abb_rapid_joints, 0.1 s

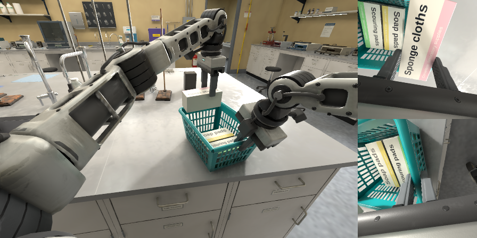R joints 111 0 -111 75 -68 55 -79, 497 114 1041, 20 32 -93, -49 -79 -38, 14. L joints 102 25 -76 40 -99 107 -23, 602 285 1141, 7 0 -100, 60 80 4, 57. Torso joints 436. Camera 113 54 1333, 69 51 -51, 60 -80 0
T_ROB_R: MoveAbsJ [111.1,0.5,-110.8,74.8,-68.0,55.4,-78.7], vmax, fine, tool0;
T_ROB_R: g_MoveTo 14.3;
T_ROB_L: MoveAbsJ [101.9,25.4,-76.0,39.6,-99.0,106.8,-22.9], vmax, fine, tool0;
T_ROB_L: g_MoveTo 57.1;
Set_torso [435.9];

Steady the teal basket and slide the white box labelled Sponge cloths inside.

T_ROB_R: MoveAbsJ [111.1,0.5,-110.7,74.9,-68.0,55.4,-78.9], vmax, fine, tool0;
T_ROB_R: g_MoveTo 12.5;
T_ROB_L: MoveAbsJ [102.6,19.3,-76.7,32.0,-99.8,105.7,-21.0], vmax, fine, tool0;
T_ROB_L: g_MoveTo 54.8;
